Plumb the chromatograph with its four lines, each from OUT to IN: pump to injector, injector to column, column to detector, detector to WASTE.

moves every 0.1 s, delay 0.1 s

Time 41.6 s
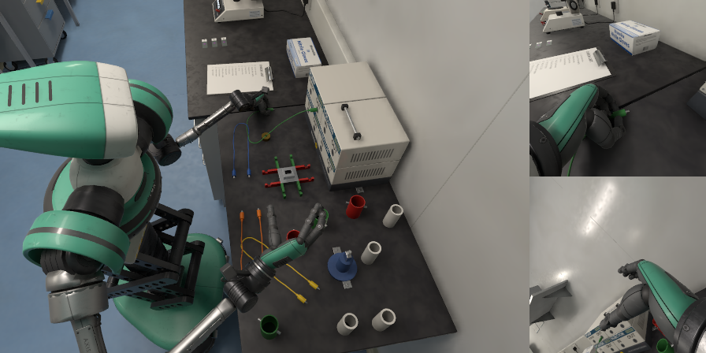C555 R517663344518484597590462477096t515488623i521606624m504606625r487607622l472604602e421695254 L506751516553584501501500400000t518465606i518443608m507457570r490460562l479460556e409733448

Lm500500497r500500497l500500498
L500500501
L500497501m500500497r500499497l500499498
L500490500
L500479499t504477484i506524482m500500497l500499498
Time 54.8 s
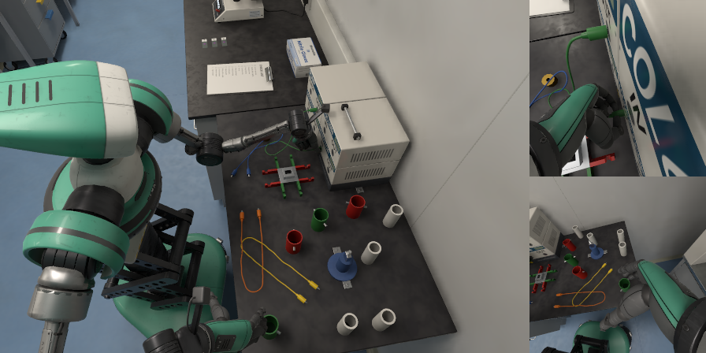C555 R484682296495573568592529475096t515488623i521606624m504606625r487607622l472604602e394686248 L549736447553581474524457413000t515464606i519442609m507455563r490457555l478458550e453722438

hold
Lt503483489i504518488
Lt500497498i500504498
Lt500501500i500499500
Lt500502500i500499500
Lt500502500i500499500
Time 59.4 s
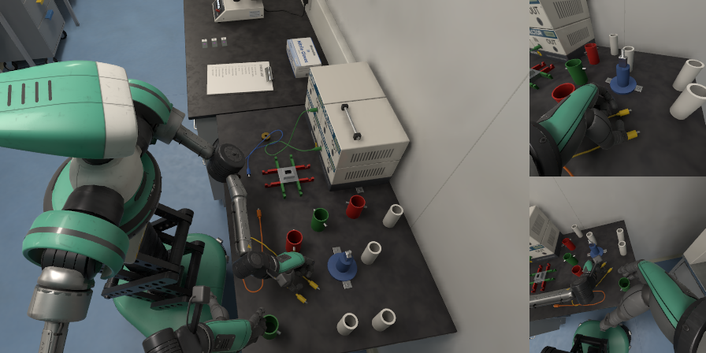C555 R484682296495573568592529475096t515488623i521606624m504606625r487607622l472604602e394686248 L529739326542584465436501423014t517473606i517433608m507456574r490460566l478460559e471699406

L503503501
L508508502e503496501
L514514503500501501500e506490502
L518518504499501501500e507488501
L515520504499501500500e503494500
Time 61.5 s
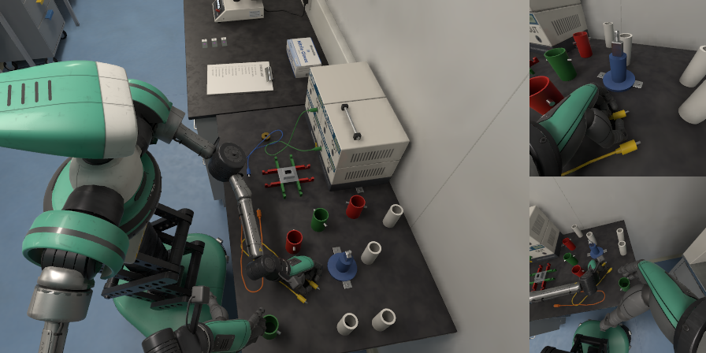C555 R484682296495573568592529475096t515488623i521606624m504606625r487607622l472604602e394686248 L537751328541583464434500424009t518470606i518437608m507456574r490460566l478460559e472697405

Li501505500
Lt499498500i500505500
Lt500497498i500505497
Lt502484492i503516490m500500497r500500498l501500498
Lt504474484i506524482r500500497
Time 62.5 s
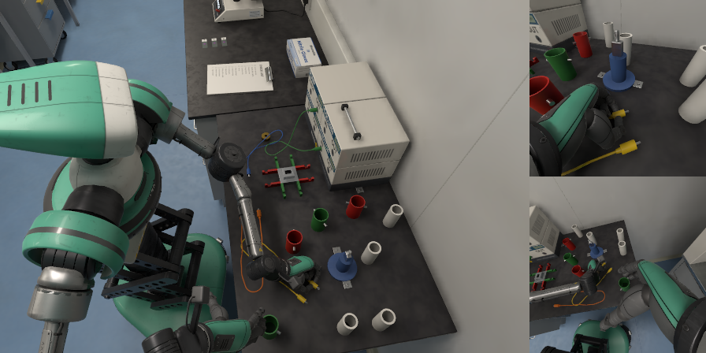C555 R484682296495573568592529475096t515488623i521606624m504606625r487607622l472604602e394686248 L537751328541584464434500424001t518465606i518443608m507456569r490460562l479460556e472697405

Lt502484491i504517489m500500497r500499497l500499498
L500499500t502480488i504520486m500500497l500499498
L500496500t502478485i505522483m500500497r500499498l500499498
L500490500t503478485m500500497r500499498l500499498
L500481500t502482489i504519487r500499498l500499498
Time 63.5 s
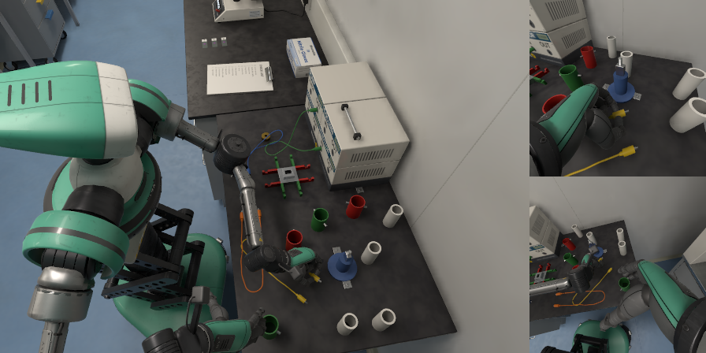C555 R484682296495573568592529475096t515488623i521606624m504606625r487607622l472604602e394686248 L536735329541584463436498424002t518466606i518443608m507455562r490458555l478458550e477690409

L484454520497493503500t503479486i505521484e510480518
L483456523497492504500t503476484i505523482e507485519
L484460527496492504500t504474481i506525479e505490520
L485467532495491504500t504473480i507526478e504495524
L488474538494490504500e502499528
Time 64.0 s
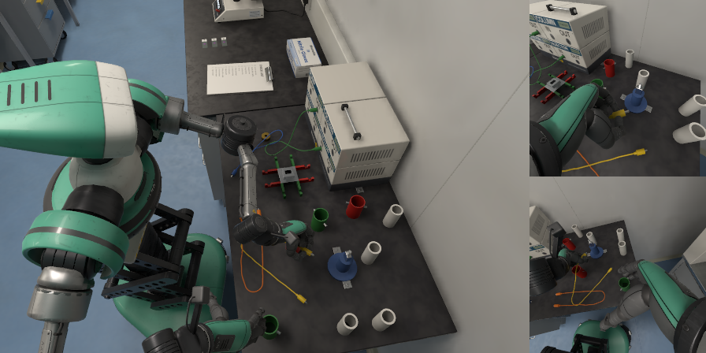C555 R484682296495573568592529475096t515488623i521606624m504606625r487607622l472604602e394686248 L528712340541583463446490417001t518465606i519443608m507455563r490457555l478458551e482681419

L491483544494488505500e501498535
L493489550493488505500e500491543
L495493553493487504500e497489548
L496496554493487504500e493493548
L498499554492488504500e488500547
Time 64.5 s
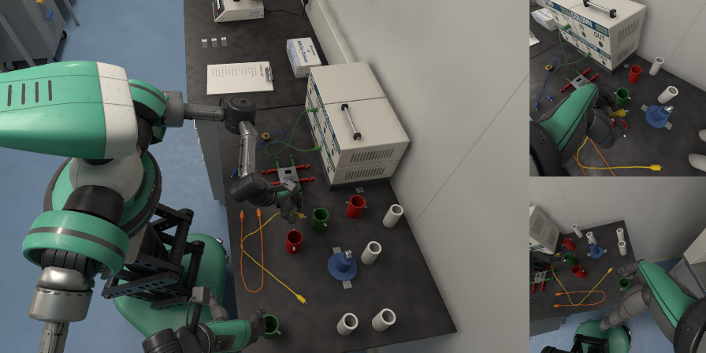C555 R484682296495573568592529475096t515488623i521606624m504606625r487607622l472604602e394686248 L524703363543582461464476410001t518465606i518443608m507455563r490457555l478458551e482678438

L500501553492488504500e484505546
L503504553492487503500e480506544
L505506553492487503500e477505542
L506509551492488503500t503475482i506525479e475505539
L508514547493489502500t503479486i506522483m500499499l500500499e475504535
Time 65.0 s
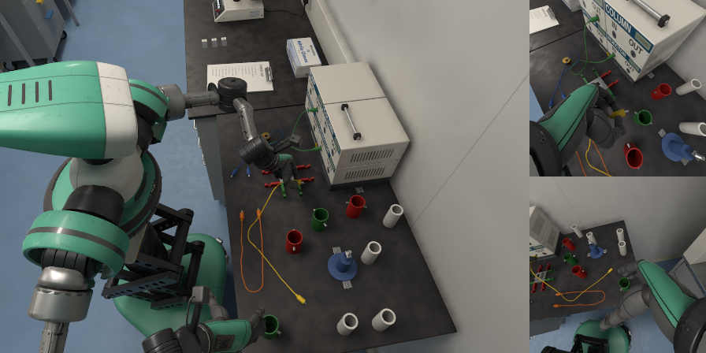C555 R484682296495573568592529475096t515488623i521606624m504606625r487607622l472604602e394686248 L525704390547578459486461409001t518465606i518443608m507455563r490457555l478458551e473680462

L510522540493489502500t502483489i504519486m500499498r500499498l500500498
L513529534494490501500t501487492i503515490
L515536529494491501500t501488493i503514491r500500499l501500500
L516542524494492500500t502486492i503516490m500501501r500500501
L515542520495493500500t502483490i503518487
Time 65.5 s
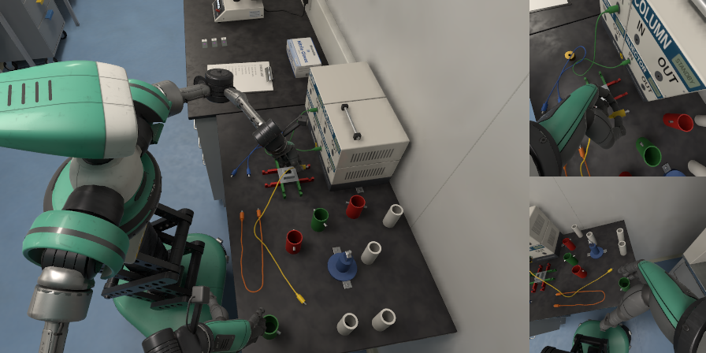C555 R484682296495573568592529475096t515488623i521606624m504606625r487607622l472604602e394686248 L531716411552575459504450414002t518465606i519443608m507454561r490456554l477457549e462683476

L514537517496493500500t502480488i504520485l500501501
L511529514497495500500t503478486i505522483m500500501
L508520510498496500500t504475483i506524480
L504511506t504473480i506526477
L501504502499499500500t503476484i506524481
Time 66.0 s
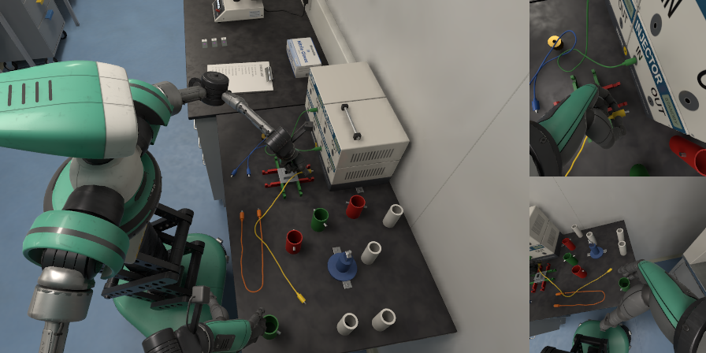C555 R484682296495573568592529475096t515488623i521606624m504606625r487607622l472604602e394686248 L538734419556572460513444418001t518465606i518443608m507455562r490456555l478458550e457688478

Lt503480488i505521485m500499498r500500499l500499499
Lt502484491i504517488
Lt501488493i503514491
Lm500500501l501500500
hold
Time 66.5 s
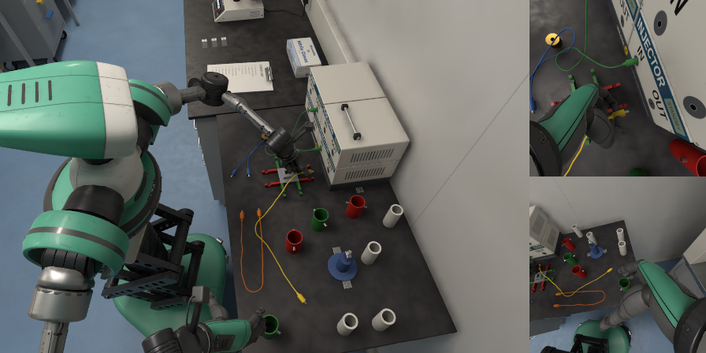C555 R484682296495573568592529475096t515488623i521606624m504606625r487607622l472604602e394686248 L538735420556572460514443419002t518466606i518443608m507454561r490456554l477457549e457689478

L501500499
Lm500501501r500500501l501500501
hold
hold
L507499501500499501500
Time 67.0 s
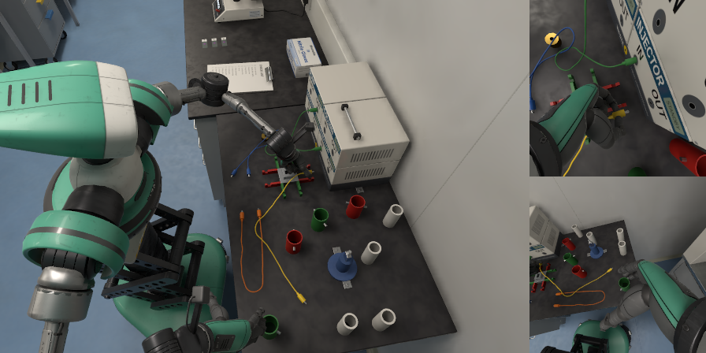C555 R484682296495573568592529475096t515488623i521606624m504606625r487607622l472604602e394686248 L539735419556572459514443419002t518466606i519443608m507455562r490456555l478458550e457689478

L516499502500498503500
L524500503499497505500
L527500503499497505500
L523500503500498503500
L516499502
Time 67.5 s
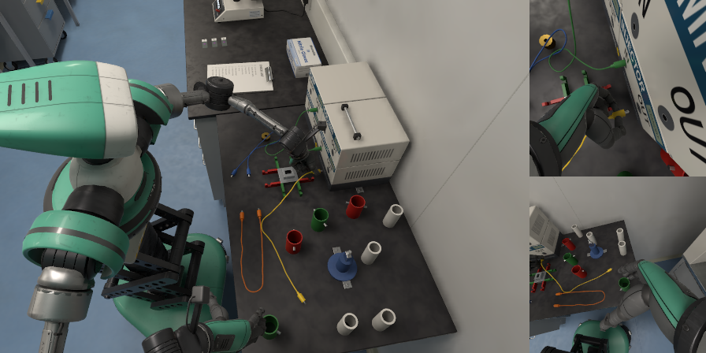C555 R484682296495573568592529475096t515488623i521606624m504606625r487607622l472604602e394686248 L547735420553575461520444420002t518466606i519443608m507455563r490456555l478458550e463689472

L509499502500500500500
L505499501
Lt502485492i503517489
L503499500t503482489i504519486
Lt504479487i505521484
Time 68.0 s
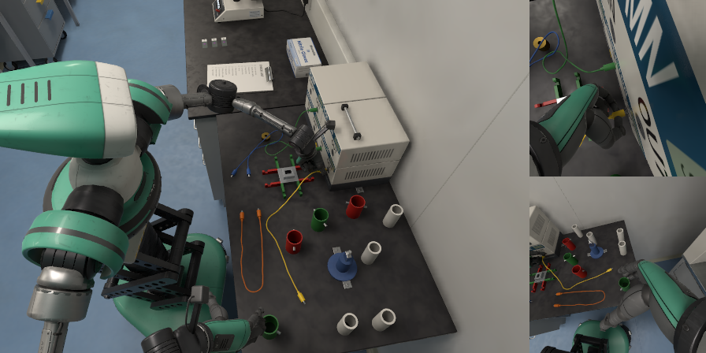C555 R484682296495573568592529475096t515488623i521606624m504606625r487607622l472604602e394686248 L552735421553576461521444420002t517465606i519443608m507455563r490456555l478458550e465689469

Lt504477485i505524481
Lt504474483i506525479
Lt505473481i507526477
L504499501
L506499501
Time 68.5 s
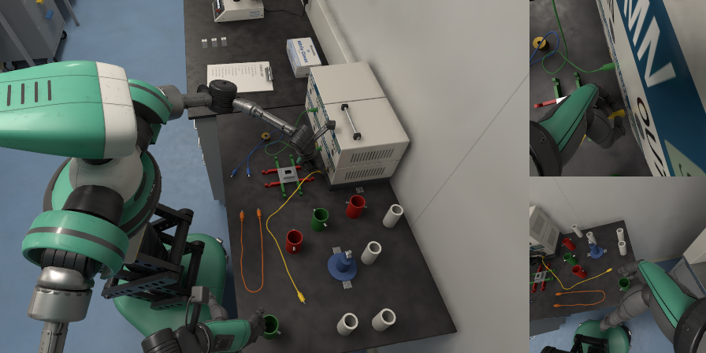C555 R484682296495573568592529475096t515488623i521606624m504606625r487607622l472604602e394686248 L552735421553576461521444420001t517465606i518443608m507455563r490456555l478458550e465689469

L508499502
L509499502
L510499502
L511499503
L511499503
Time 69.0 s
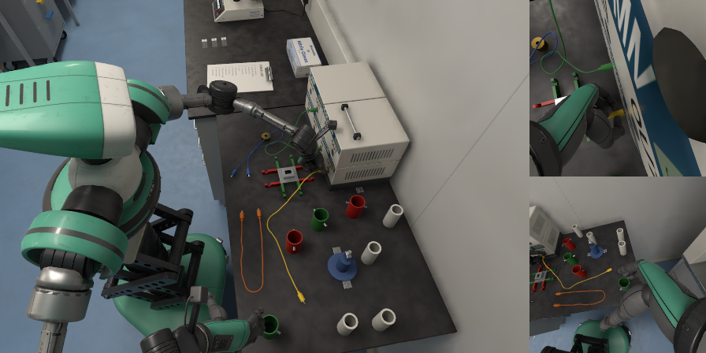C555 R483682296495573568592529475096t515488623i521606624m504606625r487607622l472604602e394686248 L553735421553576461521444420001t516464605i518442608m507455563r490456555l478458550e466690468

L511498503
L513498503
L501501500500500500500
hold
hold
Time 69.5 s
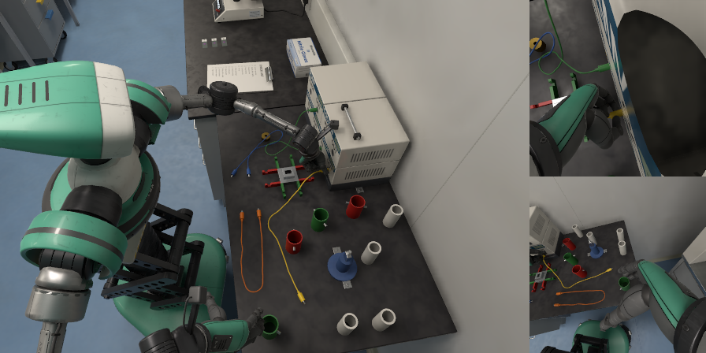C555 R484682296495573568592529475096t515488623i521606624m504606625r487607622l472604602e394686248 L554736421553576461521444420000t516464605i518442608m507455563r490456555l478458550e466690468

L502501501t506475482i507527479
hold
hold
L501501500
L499501500
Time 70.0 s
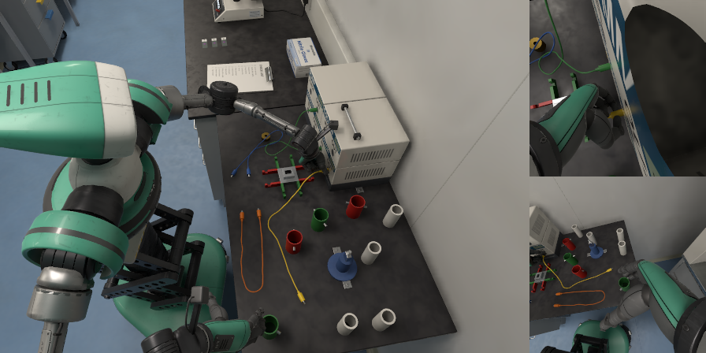C555 R484682296495573568592529475096t515488623i521606624m504606625r487607622l472604602e394686248 L554736421553576461521444420000t516464605i518442608m507455563r490456555l478458550e466690468

hold
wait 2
L499501500
L498501500
hold
hold
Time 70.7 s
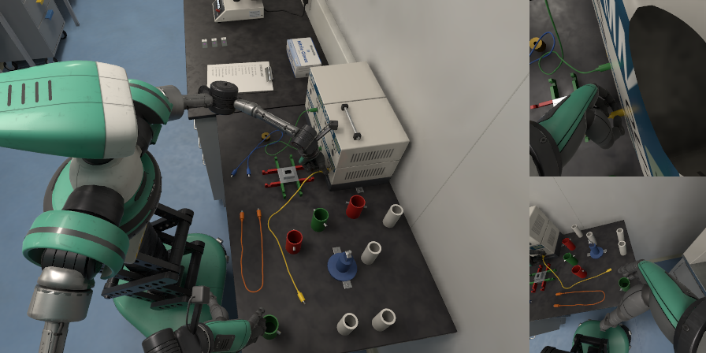C555 R484682296495573568592529475096t515488623i521606624m504606625r487607622l472604602e394686248 L554736421553576461521444420000t516464605i518442608m507455563r490456555l478458550e466690468

L499501500t502486492i503516491
Lt499500500i500501500
Lt500501500i500499500
L500501500t500502500i499498500
Lt501502499i500498499
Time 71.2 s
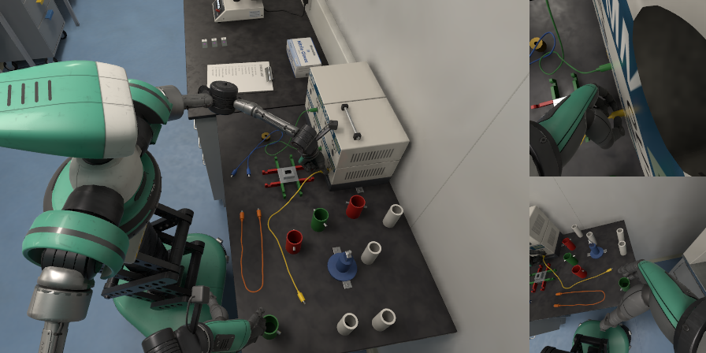C555 R484682296495573568592529475096t515488623i521606624m504606625r487607622l472604602e394686248 L554736421552576461521444420003t516466606i518441609m507455563r490456555l478458550e466690468

Lt500503500
Lt500506501i499495499m500501504r500502504l500502503
Lt501506501i499496500m500501506r500501504l500501503
L499498501i499495500m500500506r500501504l501502506
L498495502m500500506r500503504l500501503
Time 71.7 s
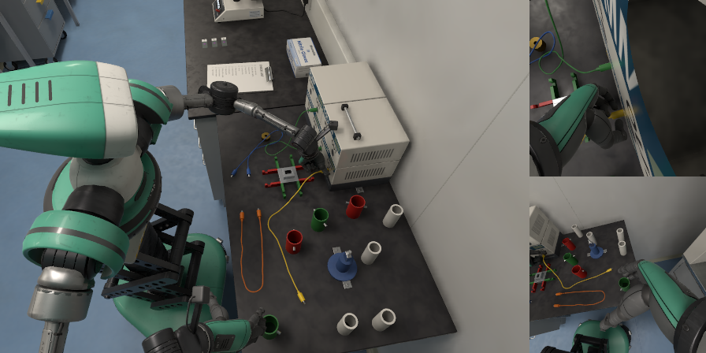C555 R484682296495573568592529475096t515488623i521606624m504606625r487607622l472604602e394686248 L553736422552576461521444420013t517473606i517435608m507456568r490458559l478459554e466690468

L496490504m500500505r500503504l500500503
R499499500 L493484504m499501504r500502504l500500502
L491477503501502500500r500500502
R499499500 L489472499502505500500r500500502l500500502
L490469494503508500500m500500501l500500501
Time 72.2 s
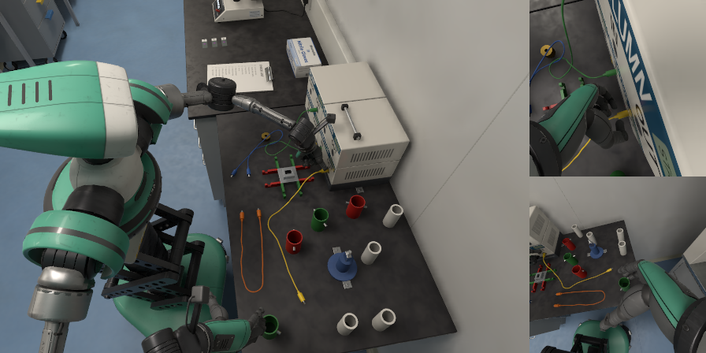C555 R484682296495573568592529475096t515488623i521606624m504606625r487607622l472604602e394686248 L550728423552576461519445419014t518473606i517433608m506457573r490461564l478460558e465688471

L491470487505511500500r500499501e504487501
L493471481506513499500r500499501l501501501
L493475475507515499500
L492481468507516498500
L491486461507516498500
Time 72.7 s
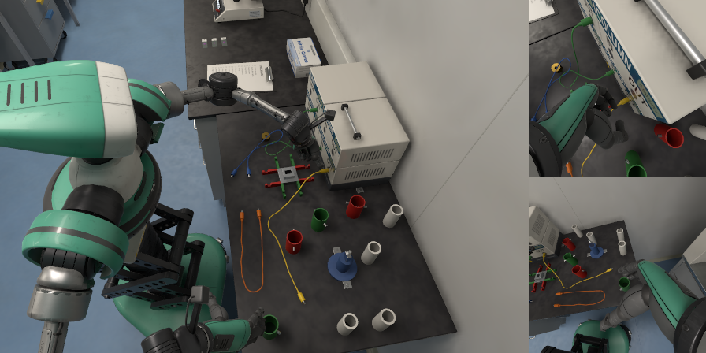C555 R484682296495573568592529475096t515488623i521606624m504606625r487607622l472604602e394686248 L546714414544579458500453412014t518473606i517433608m506457574r490460566l479461559e467683471

L489491455507515498500
L488494450506515497500e516498478
L487496448506515497500e516497476
L487496448506515497500e515498472
L487496448506515496500e514498470
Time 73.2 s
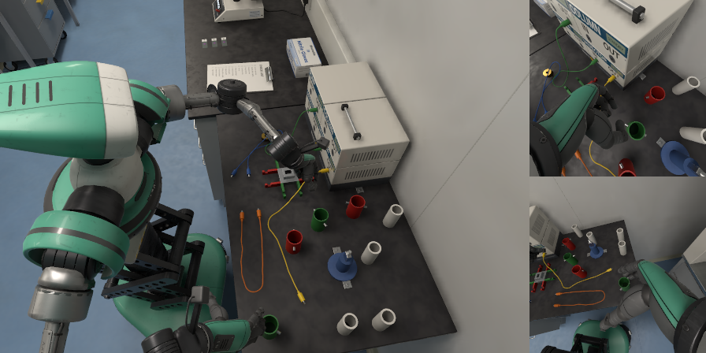C555 R484682296495573568592529475096t515488623i521606624m504606625r487607622l472604602e394686248 L539710386535583456471466411014t518473606i517433608m506457574r490460566l479461559e476681457

L486498448505515496500e513498469
L486500448505515496500e512499469
L487501448504515495500e510498468
L487502448504515495500e508498467
L487503448504515495500e506498466
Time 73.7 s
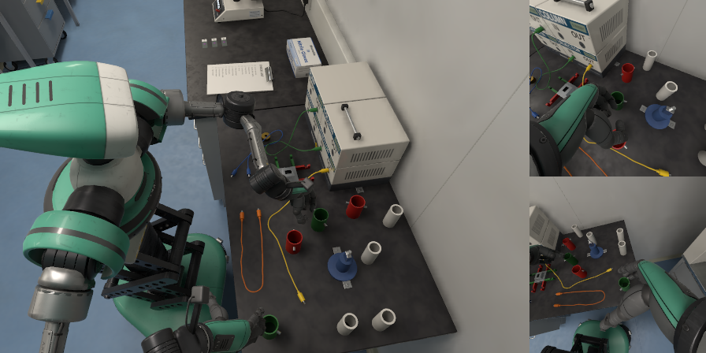C555 R484682296495573568592529475096t515488623i521606624m504606625r487607622l472604602e394686248 L532710362530584455447476419014t518473606i517433608m506457574r490460566l479461559e481680443

L487505449504515495500e505498466
L487508451504515494500e503499468
L489514456503514494500e501503473
L491523463503514494500e499506479
L492534471503514495500e497511487
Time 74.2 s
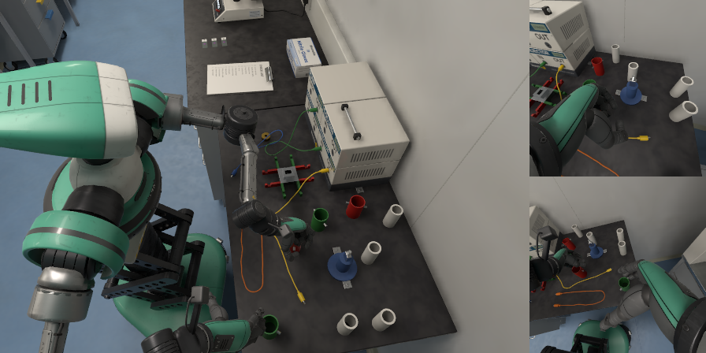C555 R484682296495573568592529475096t515488623i521606624m504606625r487607622l472604602e394686248 L525715336527585454426488434014t518473606i517433608m506457574r490460566l479461559e483680426

L494542478502514494500e495515493
L495545484501513494500e494517497
L496543487501511495500e495516498
L497534490501509497500e496513497
L498524493501506498500e497509498
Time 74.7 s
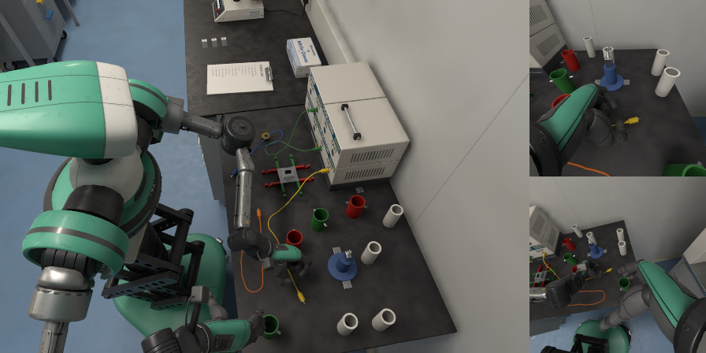C555 R484682296495573568592529475096t515488623i521606624m504606625r487607622l472604602e394686248 L522736326524584452412498452014t518473606i517433608m506457574r490460566l479461559e480687421

L499513497500503498500
hold
hold
hold
hold
L504502496500501500500
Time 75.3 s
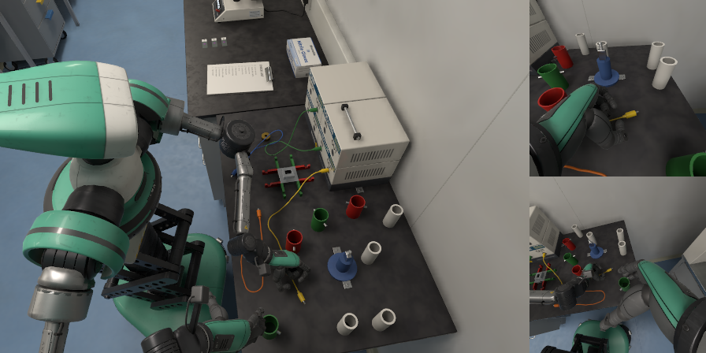C555 R484682296495573568592529475096t515488623i521606624m504606625r487607622l472604602e394686248 L522741324524584451410500456014t518473606i517433608m506457574r490460566l479461559e479689421

L507505493
L511510489
L513514486
L511517488500501500500
L507517492
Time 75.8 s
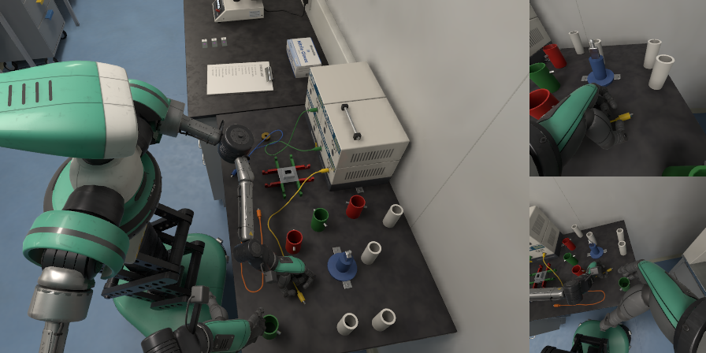C555 R484682296495573568592529475096t515488623i521606624m504606625r487607622l472604602e394686248 L526746319523584451410500457014t518473606i517433608m506457574r490460566l479461559e478692414

L503513497
L501508499
hold
hold
hold
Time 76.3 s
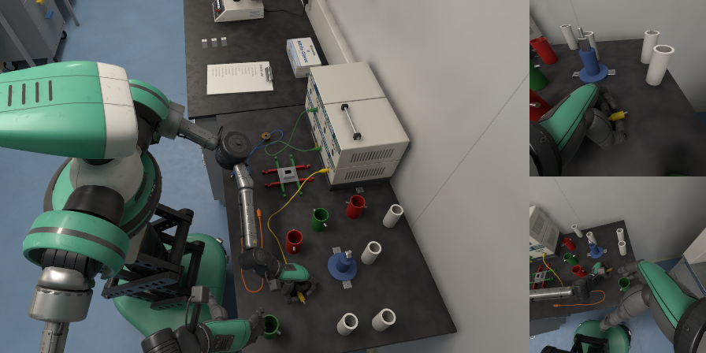C555 R484682296495573568592529475096t515488623i521606624m504606625r487607622l472604602e394686248 L528751318523584451409500458014t518473606i517433608m506457574r490460566l479461559e477693413

hold
hold
L500501500
Lr499500500
hold
Lt500495500i501505500
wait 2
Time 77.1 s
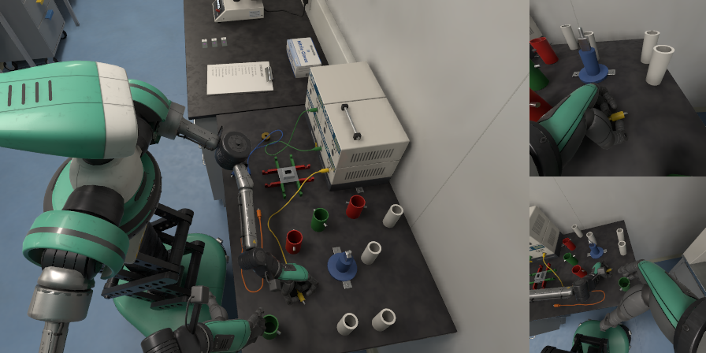C555 R484682296495573568592529475096t515488623i521606624m504606625r487607622l472604602e394686248 L528751318523584451409500458012t518473606i517434608m506457574r490460566l479461559e476693413

Li500505500
Li500505500
Lt499498500i500505500
Lt500497500i501505500
Lt500496498i501505498
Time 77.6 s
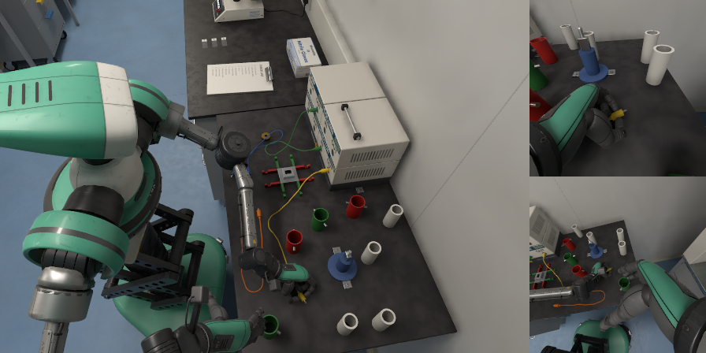C555 R484682296495573568592529475096t515488623i521606624m504606625r487607622l472604602e394686248 L528751318523584451409500458005t518468606i518441608m506457574r490460566l479461559e476693413

L500500500t501484492i503515491m500500498r500500498l500500498
Lt503474483i505523482m500500497r500500497
L500500500t503473482i505524481m500500497l501500497
Lt503477487i504521485m500500497r500500497
Lt503482491i504518489m500500497r500500497l501499498
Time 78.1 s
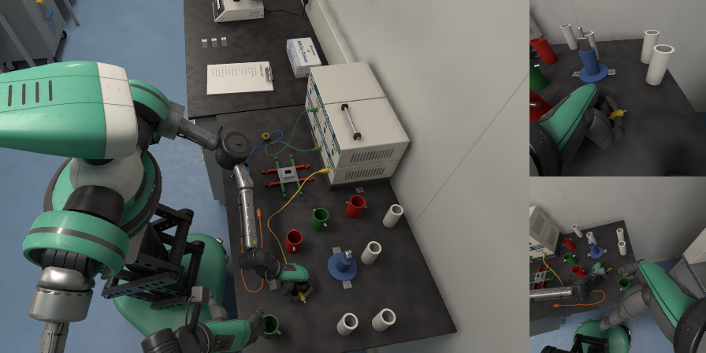C555 R484682296495573568592529475096t515488623i521606624m504606625r487607622l472604602e394686248 L528751318523584451409500458000t517465605i519443607m506457571r490460564l479461557e476693413

Lt502485492i503515490m500500497l500500498
Lt502487493i503513492m500500497r500500497l500500498
L500499500t502486492i503514491m500500497l500500498
L500496501t502487493i503513492m500500497r500499497l500499498
L499489501m500500497l500499498
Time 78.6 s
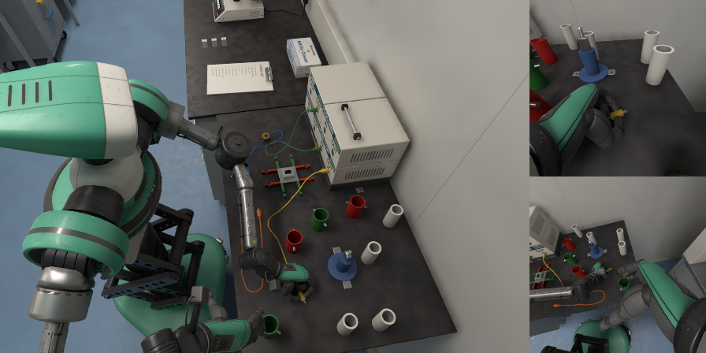C555 R484682296495573568592529475096t515488623i521606624m504606625r487607622l472604602e394686248 L528751318523584451409500458000t517465605i518443608m506457567r490460560l479460554e476693413

L498480502m500499498r500499498l500499498
L496470504499498500500m500499498r500499498
L492461507499497501500m500499499l500499499e507485510
L488456512499496501500t502486493i503515491m500499499r500498499e508482513
L483454516500494502500t503483491i504517489e508483514
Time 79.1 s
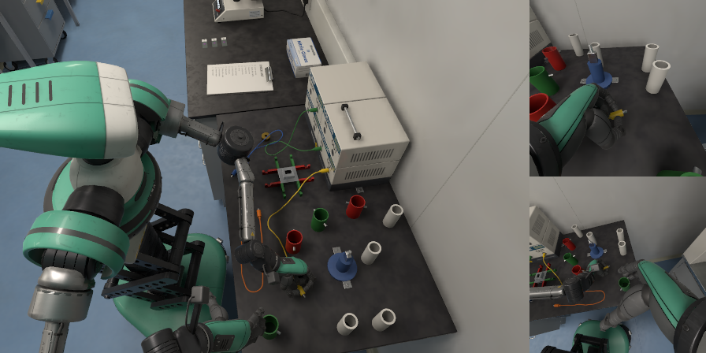C555 R484682296495573568592529475096t515488623i521606624m504606625r487607622l472604602e394686248 L526739320524584450410499455001t517465605i518443608m506456563r490459556l478459551e479690416

L480454520499493503500t503480488i505520486e507486514
L479454521499492503500t503478486i505522484e505487513
L479453521499492502500t504475483i506524481e504486511
L479454521499492503500t504473481i506526479e504486508
L480457524499492503500e504487509
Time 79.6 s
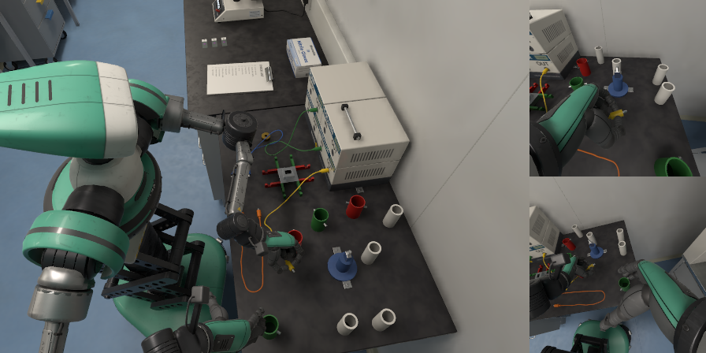C555 R484682296495573568592529475096t515488623i521606624m504606625r487607622l472604602e394686248 L517715330527583452417495445001t517465605i518443608m506455563r490457556l478458551e482682423

L483462528499491503500e504482513
L488469534499490503500e503480519
L492477541498488504500e501484526
L496486548497487504500e499483535
L500492552497487504500e496479543
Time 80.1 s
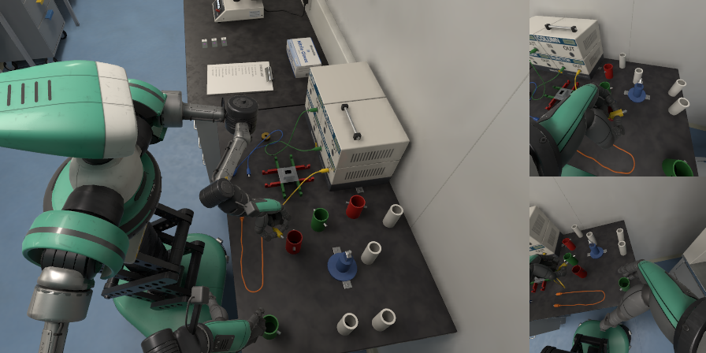C555 R484682296495573568592529475096t515488623i521606624m504606625r487607622l472604602e394686248 L509697346530583454428489432000t517464605i519443608m506455563r490457556l478458551e484674432

L502495555497486504500e492482545
L502495556497486504500e487483546
L503497555497486504500e484489545
L505497554497486504500e481496544
L507500554496486504500e478503541
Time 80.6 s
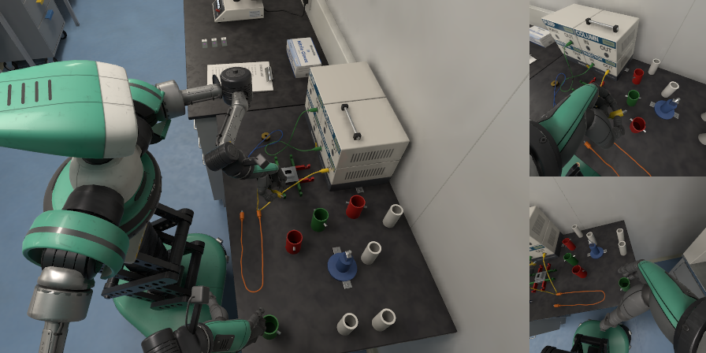C555 R484682296495573568592529475096t515488623i521606624m504606625r487607622l472604602e394686248 L511693374536582457447480418000t516464605i519443608m506455563r490457556l478458551e479665455

L509501554496486503500t505476483i506525480e475503540
L511504553496486502500t504479486i505522484m500500499r500499499l500499499e473502538
L513505552496486502500t504483490i504519488m500499498r500499498l500499498
L514504552496487502500t503487493i503515491
L514504552496487502500t502488494i503514492l501500500
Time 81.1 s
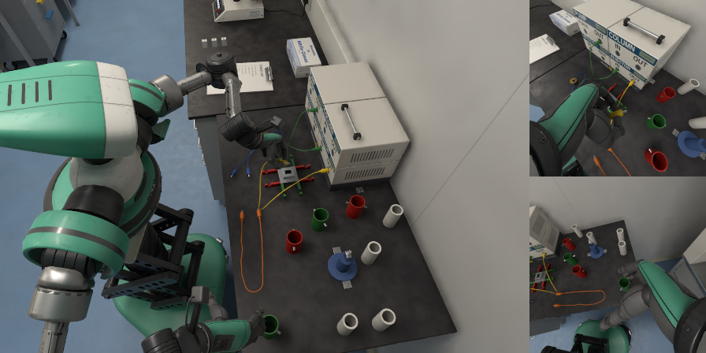C555 R484682296495573568592529475096t515488623i521606624m504606625r487607622l472604602e394686248 L516695402542581460470471409001t517465605i518443608m506455562r490457555l478457550e466666476

L515507551496486502500m500501501r499500501
L516511549495486502500
L518516546495485501500
L519521544495485501500
L519523539495485501500
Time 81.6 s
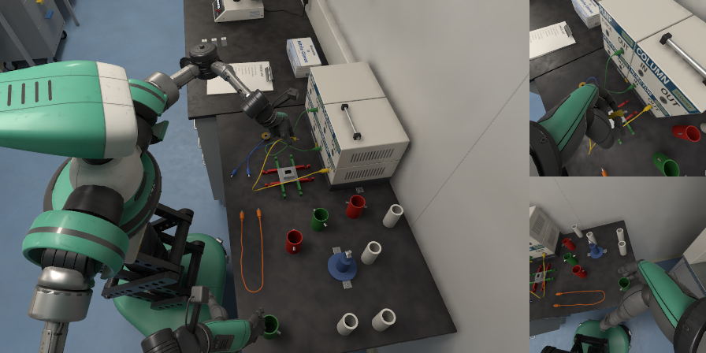C555 R484682296495573568592529475096t515488623i521606624m504606625r487607622l472604602e394686248 L525700428549580465494463407002t517465606i518443608m506455562r489457555l478457550e452668488

L518523533496487500500t503484491i504516489m500500501l500501501
L515519525497489500500t503481489i504519487
L510513518498493500500t503479487i505521485
L506507510499496500500t504476484i506523482
Lt503480488i504520486m500500499l501500499
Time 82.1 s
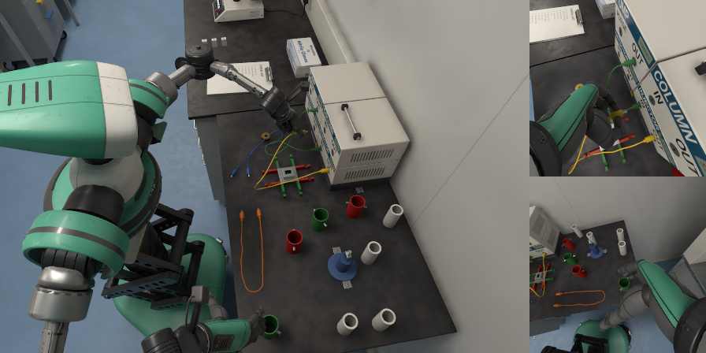C555 R484682296495573568592529475096t515488623i521606624m504606625r487607622l472604602e394686248 L534710444555578470513457411001t517465606i519443608m506455563r489457556l478458551e448670490

Lt503484491i504516489m500499498r500499499l500499499
Lt502487494i503513492m500499499
hold
Lt502487493m500501501r500501500l501501500
L503500500
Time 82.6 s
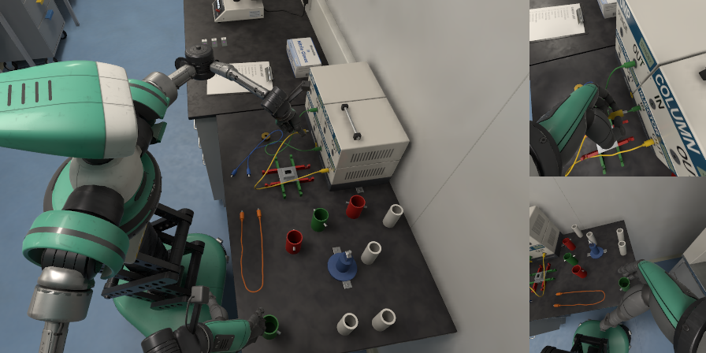C555 R484682296495573568592529475096t515488623i521606624m504606625r487607622l472604602e394686248 L534711445555578471514457411002t517465606i518443608m506454561r489456555l477457550e448670490

L509500501499499501500
L517501502499498503500
L525501502499498505500
L527501502500498504500
L523501502500499502500t502486492i503515490r500500501l500500501
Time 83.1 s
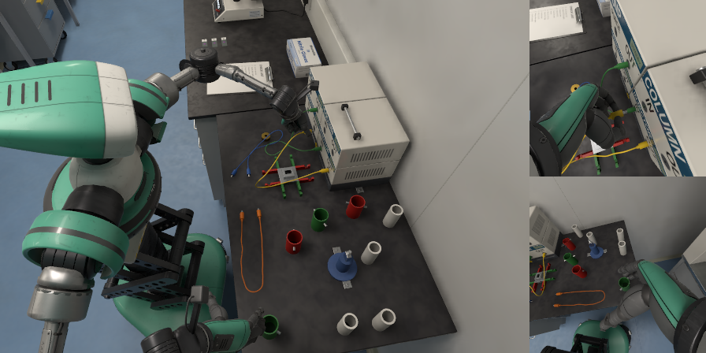C555 R484682296495573568592529475096t515488623i521606624m504606625r487607622l472604602e394686248 L542712445552580471518456412002t517465606i518443608m506455562r490457555l478458550e455672485

L516500502500499501500t502487493i503514491e511498492
L510499502
L507499502l501500500
L505500501
L504500500t503486492i503515490
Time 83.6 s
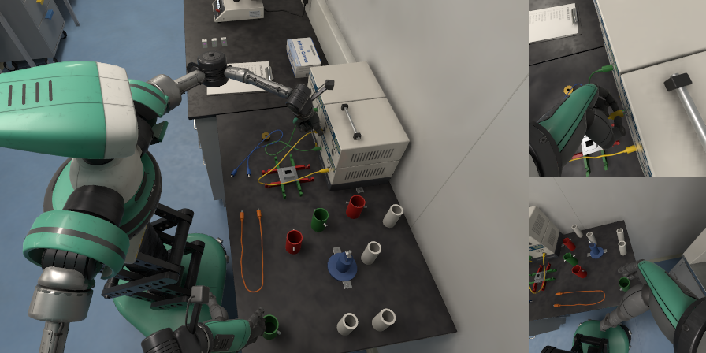C555 R484682296495573568592529475096t515488623i521606624m504606625r487607622l472604602e394686248 L549712446551581472520457412002t517465606i519443608m506455562r490457556l478458551e459671482

L503500500t503483490i503517488
Lt504480488i504520486
Lt504478486i505522484
Lt505475484i505524481
Lt506473482i506526479
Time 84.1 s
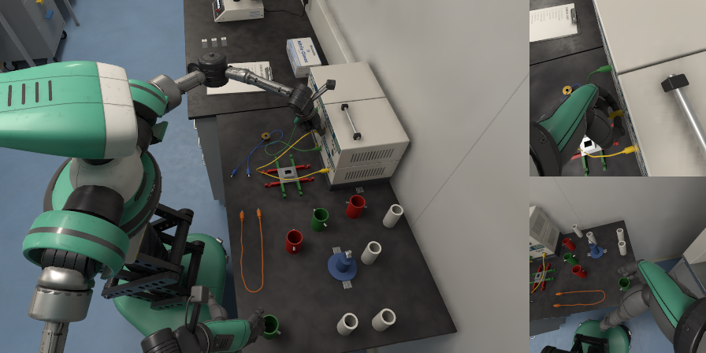C555 R484682296495573568592529475096t515488623i521606624m504606625r487607622l472604602e394686248 L549712446551581472520457412001t516465605i519443608m506455562r490457556l478458551e459671482

hold
hold
hold
hold
hold
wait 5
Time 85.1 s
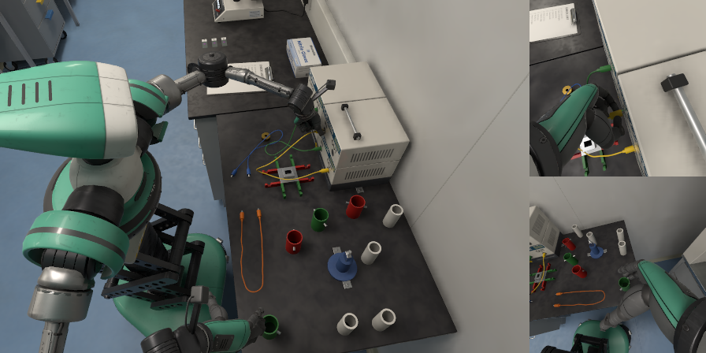C555 R484682296495573568592529475096t515488623i521606624m504606625r487607622l472604602e394686248 L549712446551581472520457412000t516464605i519443608m506455562r490457556l478458551e459671482

hold
hold
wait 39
Lt508474481i507526479
hold
hold
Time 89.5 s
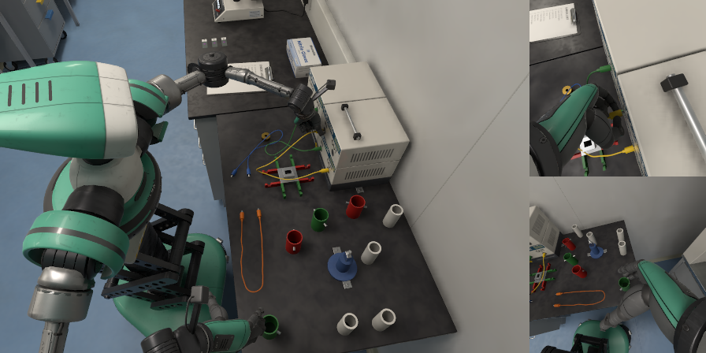C555 R484682296495573568592529475096t515488623i521606624m504606625r487607622l472604602e394686248 L550712446551581472520456412000t516464605i518443608m506455562r490457556l478458551e459671482

hold
hold
hold
hold
hold
